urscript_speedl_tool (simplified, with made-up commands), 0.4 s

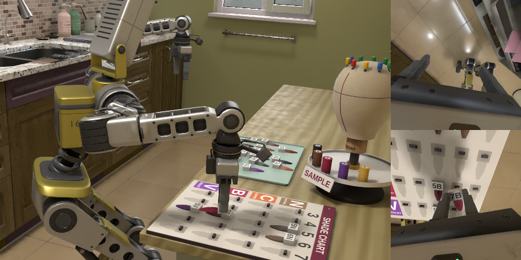R 90 498 1001, 0 100 0, 0 0 -100, 29. L -40 388 1954, 0 100 0, 35 0 -94, 110. Base. Camera 568, 2 31 95, 100 -5 0

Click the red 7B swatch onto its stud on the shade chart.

right: speedl(in_tool([-0.039, 0.113, 0.004, -0.01, 0.01, 0.75]), a=5)
right: rq_move(255)
left: speedl(in_tool([0.000, 0.000, 0.000, 0.00, 0.00, 0.00]), a=5)
left: rq_move(0)
set_base([0.000, 0.000, 0.000])
